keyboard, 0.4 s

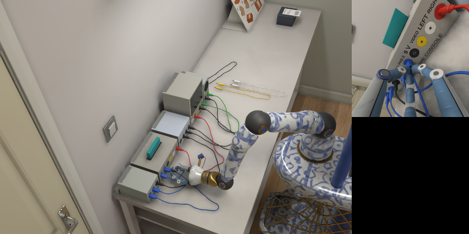R -118 1419 1052, -90 18 40, 16 98 -8, 7, tips 0 -10 147, 10 6 147, -11 6 147. Base. Camera 2287, -6 71 70, 100 8 0

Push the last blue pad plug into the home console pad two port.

> a8 s1 x7 thumb 0 6 -3 index -6 -4 -4 middle 6 -3 -4
